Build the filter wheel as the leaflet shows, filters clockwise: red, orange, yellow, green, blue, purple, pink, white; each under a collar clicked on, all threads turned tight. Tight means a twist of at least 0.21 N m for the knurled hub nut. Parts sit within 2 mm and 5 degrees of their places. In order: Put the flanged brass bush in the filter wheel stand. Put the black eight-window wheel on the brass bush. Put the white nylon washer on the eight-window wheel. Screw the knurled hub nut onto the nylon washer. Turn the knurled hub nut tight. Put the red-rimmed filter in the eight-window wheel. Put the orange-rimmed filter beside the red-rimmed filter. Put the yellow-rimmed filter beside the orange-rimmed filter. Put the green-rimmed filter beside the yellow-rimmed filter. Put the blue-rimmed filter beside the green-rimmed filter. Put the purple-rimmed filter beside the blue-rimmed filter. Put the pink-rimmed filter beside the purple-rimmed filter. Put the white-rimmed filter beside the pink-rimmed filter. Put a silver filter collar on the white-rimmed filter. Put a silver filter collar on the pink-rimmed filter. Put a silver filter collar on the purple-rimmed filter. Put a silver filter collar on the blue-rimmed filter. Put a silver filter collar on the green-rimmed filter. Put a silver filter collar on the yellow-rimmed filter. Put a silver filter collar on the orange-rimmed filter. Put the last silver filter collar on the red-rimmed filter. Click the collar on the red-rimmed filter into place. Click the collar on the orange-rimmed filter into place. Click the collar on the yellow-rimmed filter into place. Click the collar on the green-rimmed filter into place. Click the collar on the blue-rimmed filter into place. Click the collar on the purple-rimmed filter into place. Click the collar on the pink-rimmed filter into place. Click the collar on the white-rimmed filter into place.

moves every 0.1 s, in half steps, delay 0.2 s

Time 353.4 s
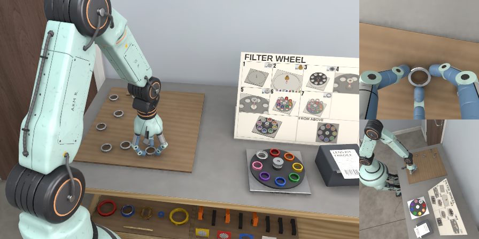C539 R471704460500600500412500548037t500475647i523513647m476514647e448568419

Rt500507497i491494496m510495496
Rt500510495i486491493m515492493
Rt500511496
Rm513492494
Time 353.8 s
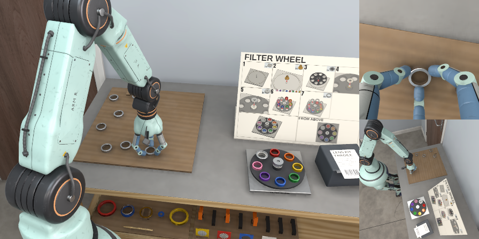C539 R470704460500600500412500548034t500476647i522513647m477513646e448568419

Rt500510496
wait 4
R500498500
R500490500
R501474499
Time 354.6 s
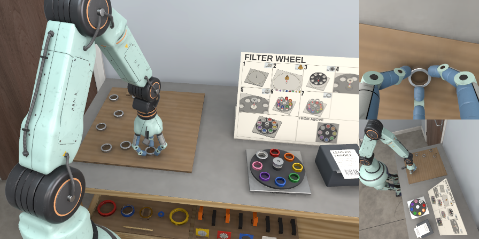C539 R471704460500600500412500548032t500477646i521513646m478513646e448568419

R504456499
R523448495
R553448489500498500500
R577464483500496500500
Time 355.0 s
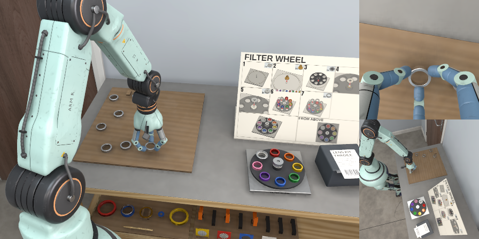C539 R471697459500600500412500548032t500477646i521512646m478513646e446565416

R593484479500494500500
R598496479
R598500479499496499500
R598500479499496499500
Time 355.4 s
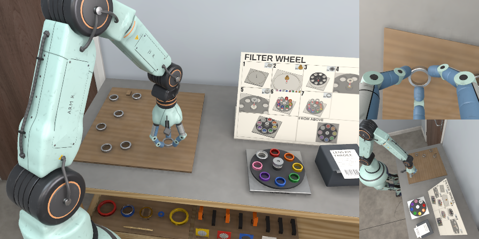C539 R489690455500600501411499546032t500477646i521512646m478513646e450563410

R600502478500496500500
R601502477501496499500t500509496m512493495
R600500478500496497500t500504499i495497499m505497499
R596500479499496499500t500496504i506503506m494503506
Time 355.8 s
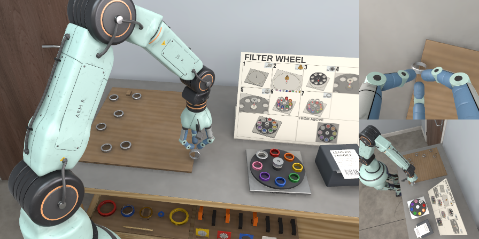C539 R511691450499600500410499543009t500486643i510506641m489506641e461567411

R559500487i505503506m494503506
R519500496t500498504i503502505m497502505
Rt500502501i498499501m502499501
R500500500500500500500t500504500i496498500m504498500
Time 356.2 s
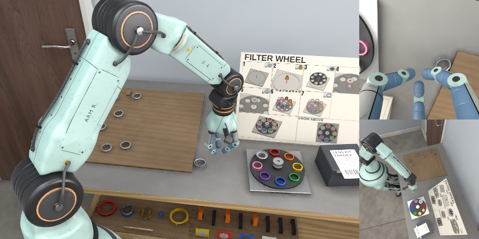C539 R527691446499600500409499541015t500483646i513507646m486508646e471572410

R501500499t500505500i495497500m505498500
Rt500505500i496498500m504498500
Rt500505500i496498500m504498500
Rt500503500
